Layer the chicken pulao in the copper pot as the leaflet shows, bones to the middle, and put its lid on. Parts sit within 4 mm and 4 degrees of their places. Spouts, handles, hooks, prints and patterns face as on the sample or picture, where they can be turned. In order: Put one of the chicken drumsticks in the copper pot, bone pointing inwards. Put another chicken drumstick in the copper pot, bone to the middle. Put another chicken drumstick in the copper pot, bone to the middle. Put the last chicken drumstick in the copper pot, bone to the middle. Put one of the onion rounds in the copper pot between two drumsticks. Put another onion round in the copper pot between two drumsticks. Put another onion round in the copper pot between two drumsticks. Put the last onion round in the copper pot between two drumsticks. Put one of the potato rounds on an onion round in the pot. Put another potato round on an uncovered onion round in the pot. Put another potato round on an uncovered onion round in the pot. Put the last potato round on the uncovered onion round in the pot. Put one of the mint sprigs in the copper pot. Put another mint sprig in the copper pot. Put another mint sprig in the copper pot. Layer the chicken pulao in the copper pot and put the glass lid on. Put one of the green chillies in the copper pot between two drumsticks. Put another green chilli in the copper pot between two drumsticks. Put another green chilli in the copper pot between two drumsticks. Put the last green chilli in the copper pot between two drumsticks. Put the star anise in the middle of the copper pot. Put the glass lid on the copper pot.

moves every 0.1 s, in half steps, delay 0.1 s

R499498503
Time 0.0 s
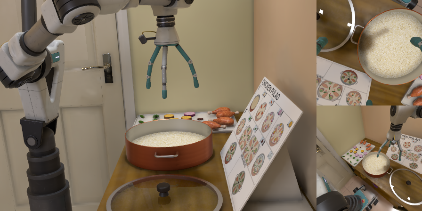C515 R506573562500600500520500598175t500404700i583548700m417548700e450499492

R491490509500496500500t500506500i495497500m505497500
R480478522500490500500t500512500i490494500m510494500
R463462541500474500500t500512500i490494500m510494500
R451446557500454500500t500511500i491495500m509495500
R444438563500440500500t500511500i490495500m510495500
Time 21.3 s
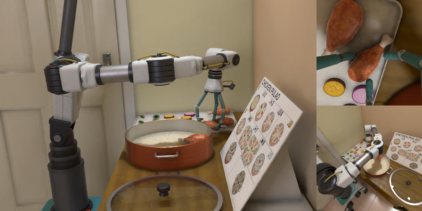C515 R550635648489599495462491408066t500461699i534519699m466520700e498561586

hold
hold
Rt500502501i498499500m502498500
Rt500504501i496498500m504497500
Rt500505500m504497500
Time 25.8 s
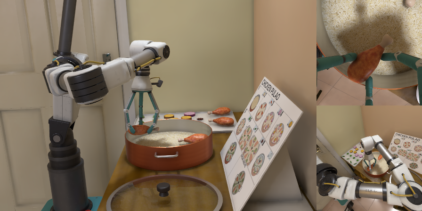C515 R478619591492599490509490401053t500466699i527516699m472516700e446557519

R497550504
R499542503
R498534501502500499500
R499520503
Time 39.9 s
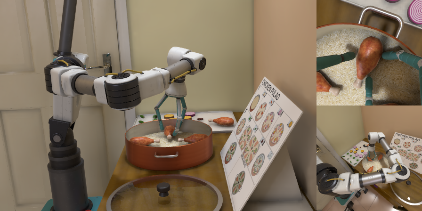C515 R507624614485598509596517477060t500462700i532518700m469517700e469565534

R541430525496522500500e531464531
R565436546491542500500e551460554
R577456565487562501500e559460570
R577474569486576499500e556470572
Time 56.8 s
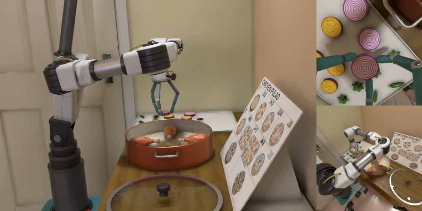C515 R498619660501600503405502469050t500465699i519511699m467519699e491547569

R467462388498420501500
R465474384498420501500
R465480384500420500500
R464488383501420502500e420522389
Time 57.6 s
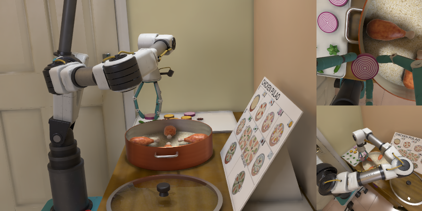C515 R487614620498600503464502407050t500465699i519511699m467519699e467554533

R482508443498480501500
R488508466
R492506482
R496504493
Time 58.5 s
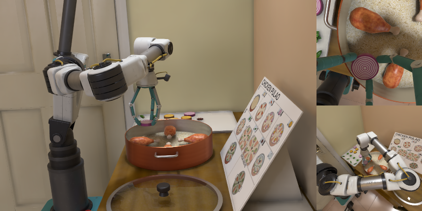C515 R484616611498600502472502404050t500465699i519511699m467519699e459556527

R501534502
R504542503
R502548503
R501548502e491518491
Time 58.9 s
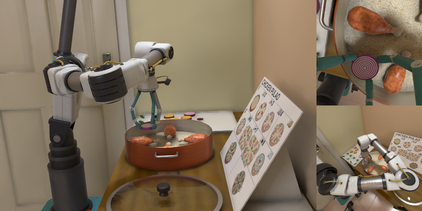C515 R485622611497600502472502404050t500465699i519511699m467519699e459560526

R498542501
R498532501
R497522504
R499514503
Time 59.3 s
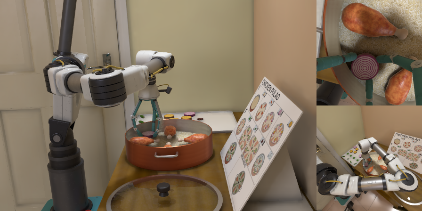C515 R485629611497600502472501404050t500465699i519511699m467519699e459562526

hold
hold
hold
Rt500504499i496496499m505498499
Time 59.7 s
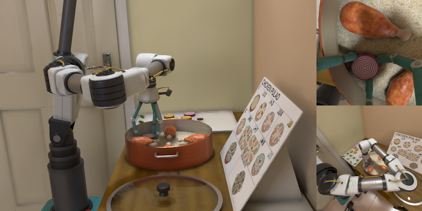C515 R485631611498600502472502404050t500465699i519511699m467519699e459562526

R499496503t500501500i499499500m502499500
R499494503t500499500i501500500m499500500
R499492503t500499500i501501500m499501500
R497484502t500498500i501501500m498501500
R497470502t500498500i502501500m498501500
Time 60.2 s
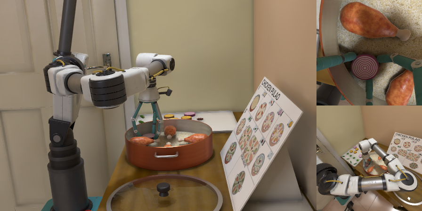C515 R485630611498600502472502404054t500464699i521512700m466520699e459562526

R497448504500498500500t500495500i506504500m495502500
R501428511t500496500i511506500m496502500
R510412531499496498500t500499500i512506500m499501500
R523408558501492497500m502499500e550454545
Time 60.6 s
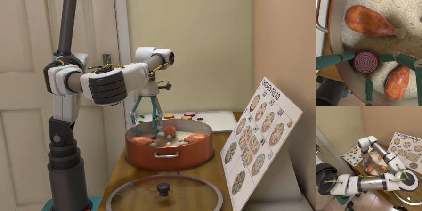C515 R485621612498600503473502404066t500459699i529517700m462522699e461558528

R535426588500488496500m503498500e575458568
R545454610500486496500i501501500e588466588
R547488621500486496500e590482601
R548514624500486496500e583496600
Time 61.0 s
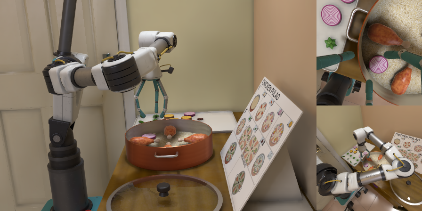C515 R492610627500600502480502402068t500460699i534520700m465520699e476551543

R546538619500484496500e573510599
R543554611500484496500e563520593
R535568592500486496500
R529572573502490495500
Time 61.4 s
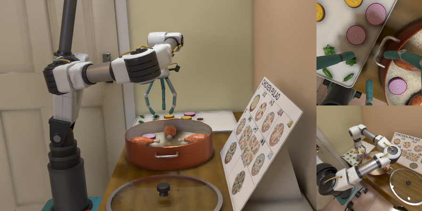C515 R500617647501600502489502401067t500460699i534520700m465520699e488553560

R517568548
R509556529501496497500
R503540514
R501524506
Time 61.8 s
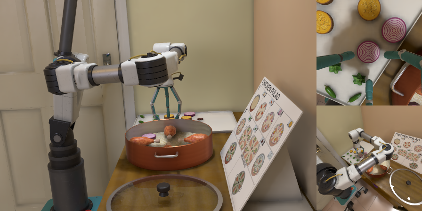C515 R504628655503600502493502400067t500460699i534520700m465520699e492558566

R499510503
hold
hold
hold
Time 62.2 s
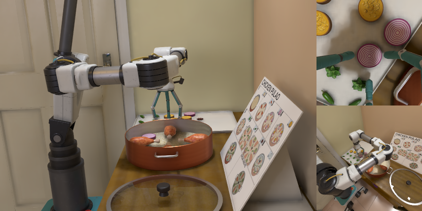C515 R504631655503600502493502400067t500460699i534520700m465520699e492559566

R499506503t500496500i503502500m498502500
R499516503
R499528503499500498500m498501500
R499534503
R499530503
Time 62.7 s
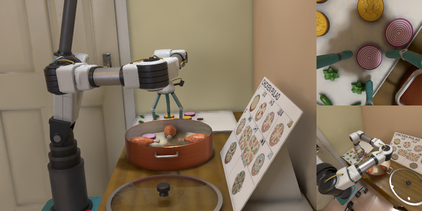C515 R504635655503600502493502400074t500456699i537522700m463521699e492561566

R499522503
R498510501
hold
hold
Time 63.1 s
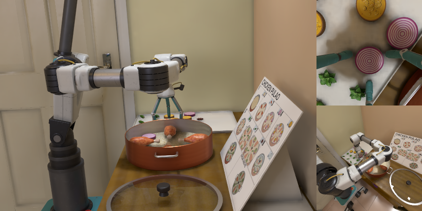C515 R504638655503600502493502400074t500456699i537522700m463521699e492563566

Rt500503500i498498500m502499500
Rt500505500i496497500m504498500
Rt500505500i496497500
Rt500505500i495498500m504498500
Rt500505500i495498500m504498500
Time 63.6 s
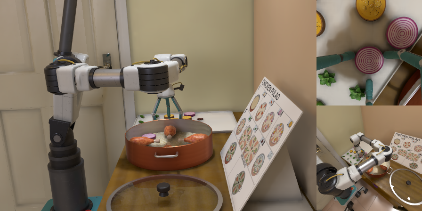C515 R504638655503600502493502400063t500462699i533519700m467519699e492563566

Rt500505500i495498500m504498500
Rt500499500i500499500m504498500
Rm504498500
Rt500499500m504498500
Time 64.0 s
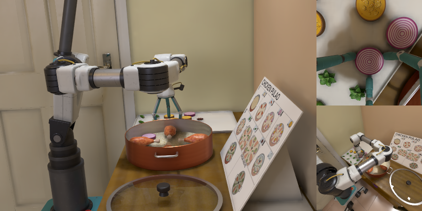C515 R504638655504600502493502400059t500462700i532519700m472517699e492563566

Rm504498500
Rm504497500
Rm504497500
Rm504498500
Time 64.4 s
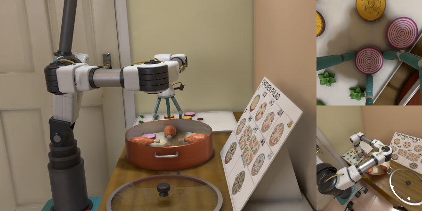C515 R504638655504600502493502400055t500462700i532519700m477513699e492563566

Rm504498500
Rm504498500
Rt500503499i496498499m502498499
Rt500507499i491495498m506496498
hold
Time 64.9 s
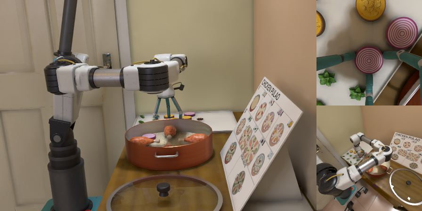C515 R504638655504600502493502400052t500463699i531518699m479512699e492563566

R499496503
R499486503i493495499m507496498
R498472501
R498450501
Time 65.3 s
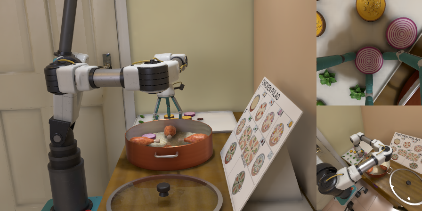C515 R505636655504600502493502400051t500464699i530518699m479512699e492562566

R498432497500502500500
R501414486500510500500
R506404465500518500500e480450468
R511406437500534500500
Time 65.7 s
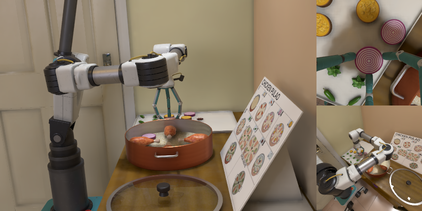C515 R505623653504600502488502401051t500464699i530518699m479512699e490555564

R516416409499548503500
R518436389499558503500
R521452378499564503500
R523468373498566501500
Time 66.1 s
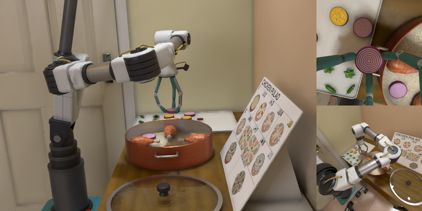C515 R508611635503600501458502409051t500464699i530518699m479512699e482550550

R524478370500568500500e425498411
R525488367497568499500
R523496368498568501500
R523502368498568501500
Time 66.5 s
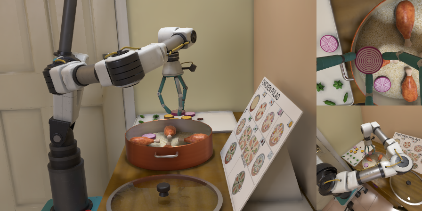C515 R513609612503600500425502434051t500464699i530518699m479512699e469550535

R524508370497568499500
R523510368497566499500
R522514371497562499500
R521518381499550498500e437514457
